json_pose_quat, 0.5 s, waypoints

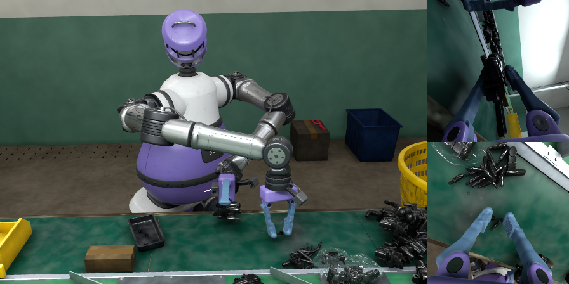R 666 -263 790, 14 -8 -99, -51 -86 0, 23. L 509 -300 806, 64 -77 1, 0 1 100, 27. Camera 1154 -986 1405, -65 65 -39, 71 70 -2
{"right": {"position": [0.666, -0.263, 0.790], "rotation": [0.020, 0.961, -0.265, 0.076], "gripper": 0.023}, "left": {"position": [0.509, -0.300, 0.806], "rotation": [0.668, 0.662, 0.240, 0.241], "gripper": 0.027}}

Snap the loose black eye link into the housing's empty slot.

{"right": {"position": [0.615, -0.293, 0.851], "rotation": [0.031, 0.937, -0.337, 0.081], "gripper": 0.016}, "left": {"gripper": 0.014}}
